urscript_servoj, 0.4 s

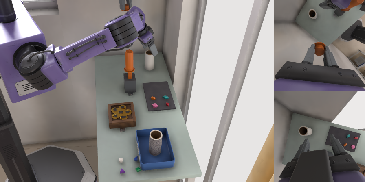R joints 113 17 56 85 73 65 -130, 623 -60 183, 43 0 -90, 2 -100 0, 68. L joints 137 3 29 65 6 -93 151, 593 119 338, 0 0 -100, -99 -14 0, 31. Torso joints 718. Base. Camera -57 -1054 980, 39 64 -66, 86 -52 1
servoj([1.9676, 0.2987, 0.9859, 1.4867, 1.2701, 1.1346, -2.2707]) # right
rq_move(70) # right
servoj([2.3954, 0.0568, 0.5024, 1.1288, 0.1050, -1.6307, 2.6294]) # left
rq_move(172) # left
set_torso([0.718])
set_base([0.000, 0.000, 0.0000])

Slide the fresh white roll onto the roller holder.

servoj([1.7792, 0.0687, 1.0230, 1.1358, 1.2698, 1.0068, -2.3942]) # right
servoj([2.3970, 0.0561, 0.5030, 1.1304, 0.1057, -1.6308, 2.6310]) # left
rq_move(255) # left
set_base([0.000, 0.000, 0.0001])
